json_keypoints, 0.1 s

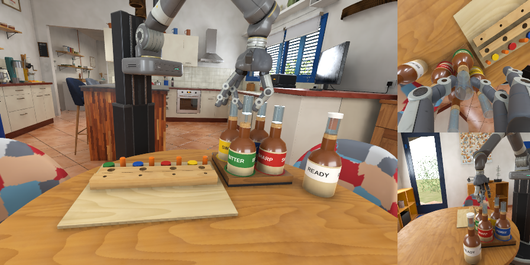R 675 -85 279, -3 -1 -100, -98 -17 3, 28, tips 0 -27 175, 30 95 176, 0 24 178, -30 95 176. Camera 936 -707 348, -58 77 -26, 79 61 5
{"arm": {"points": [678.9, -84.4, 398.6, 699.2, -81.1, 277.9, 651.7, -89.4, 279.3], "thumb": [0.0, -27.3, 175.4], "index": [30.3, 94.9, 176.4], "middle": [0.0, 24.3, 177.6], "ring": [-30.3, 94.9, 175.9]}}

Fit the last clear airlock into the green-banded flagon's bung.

{"arm": {"points": [678.7, -84.3, 386.4, 692.0, -82.3, 265.9, 658.8, -88.1, 266.9], "thumb": [0.0, -15.6, 171.6], "index": [30.3, 94.8, 176.5], "middle": [0.0, 6.4, 171.7], "ring": [-30.3, 94.8, 176.0]}}
